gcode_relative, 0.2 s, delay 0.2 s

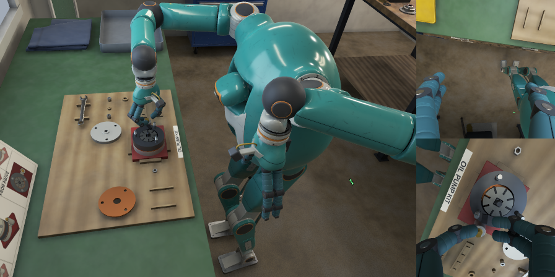R 412 -43 101, 0 0 -100, 88 47 0, 20, tips 0 -20 129, 12 17 130, -12 17 130. L 233 399 265, 1 0 -100, 0 -100 0, 126, tips 0 75 145, 12 -74 147, -12 -74 147. Base. Camera 498 779 822, -25 -67 -69, -96 28 7

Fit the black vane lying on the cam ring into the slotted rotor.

T1 G91 G1 X-0.1 Y-1.0 Z-10.8 A0.5 B0.0 C0.8 S19.3
